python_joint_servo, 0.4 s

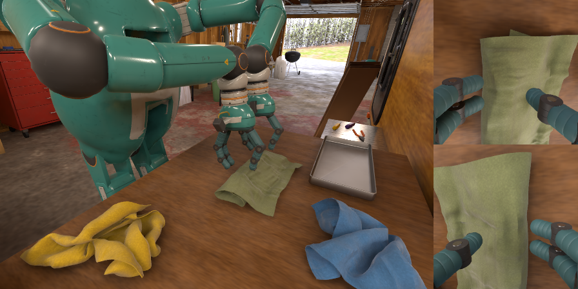R joints 75 36 -70 103 64 -88 -100, 445 -47 862, 18 0 -98, -98 -1 -18, 47, tips 0 -32 145, 12 32 146, -12 32 147. L joints 103 43 -107 107 -99 57 89, 447 85 864, 19 0 -98, 98 1 19, 41, tips 0 29 144, 12 -30 146, -12 -29 146. Torso joints 484. Base. Camera 655 -511 1138, -47 78 -41, 85 53 3
right.servo_j([1.310, 0.631, -1.219, 1.791, 1.120, -1.530, -1.754])
right.gripper.move(0.047)
right.move_thumb(0.000, -0.032, 0.145)
right.move_index(0.012, 0.032, 0.146)
right.move_middle(-0.012, 0.032, 0.147)
left.servo_j([1.799, 0.758, -1.865, 1.864, -1.736, 0.994, 1.546])
left.gripper.move(0.041)
left.move_thumb(0.000, 0.029, 0.144)
left.move_index(0.012, -0.030, 0.146)
left.move_middle(-0.012, -0.029, 0.146)
torso.move(0.484)
base.move(0.000, 0.000, 0.000)

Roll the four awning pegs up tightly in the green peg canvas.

right.servo_j([1.264, 0.643, -1.320, 1.965, 0.801, -1.516, -1.561])
right.gripper.move(0.041)
right.move_thumb(0.000, -0.028, 0.145)
right.move_index(0.012, 0.029, 0.146)
right.move_middle(-0.012, 0.028, 0.147)
left.servo_j([1.759, 0.735, -1.924, 2.034, -2.190, 1.052, 1.938])
left.gripper.move(0.040)
left.move_thumb(0.000, 0.028, 0.144)
left.move_index(0.012, -0.027, 0.146)
left.move_middle(-0.012, -0.028, 0.146)
